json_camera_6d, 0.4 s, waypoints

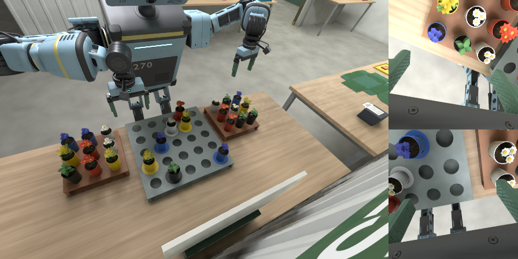R -242 -78 672, -10 64 76, -89 28 -35, 110. L 244 -300 888, -7 67 74, -80 41 -45, 110. Base. Camera 708, 10 -64 -76
{"right": {"position": [-0.242, -0.078, 0.672], "rotation": [0.438, 0.714, -0.546, -0.893, 0.278, -0.353], "gripper": 0.110}, "left": {"position": [0.244, -0.300, 0.888], "rotation": [0.603, 0.616, -0.507, -0.795, 0.410, -0.447], "gripper": 0.110}, "base": [0.000, 0.000, 0.000]}

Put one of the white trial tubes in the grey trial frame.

{"right": {"position": [-0.242, -0.078, 0.671], "rotation": [0.438, 0.714, -0.546, -0.893, 0.278, -0.354], "gripper": 0.110}, "left": {"position": [0.230, -0.282, 0.924], "rotation": [0.518, 0.679, -0.520, -0.844, 0.307, -0.440], "gripper": 0.110}, "base": [0.000, 0.000, 0.000]}
